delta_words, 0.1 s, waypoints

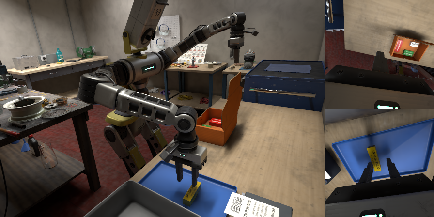R 49 444 499, 0 100 0, -84 0 54, 39. L 386 189 1089, 5 100 -4, -55 0 -84, 0. Base. Camera 508, -2 37 93, 100 6 0

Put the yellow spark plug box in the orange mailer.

R right 7 away 3 tipaway 0 L down 1 tipaway 0 B500500500
